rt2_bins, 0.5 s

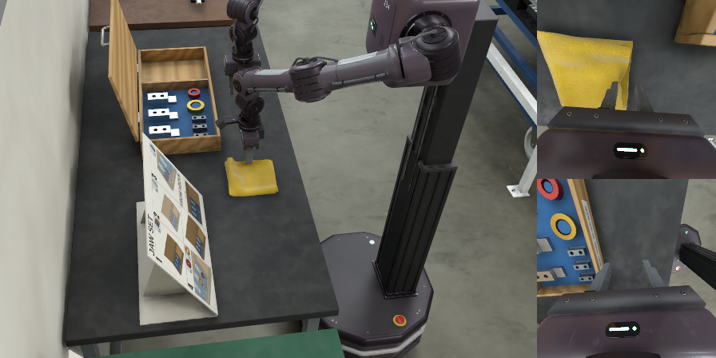R 455 -273 141, 0 0 -100, -100 -1 -1, 56. L 458 -74 34, 0 0 -100, 1 -100 0, 30. Base. Camera 678 1366 1348, -14 -70 -70, -99 15 5

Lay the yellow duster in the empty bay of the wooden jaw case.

0 132 139 129 128 128 128 125 116 157 182 128 128 136 186 128 128 128
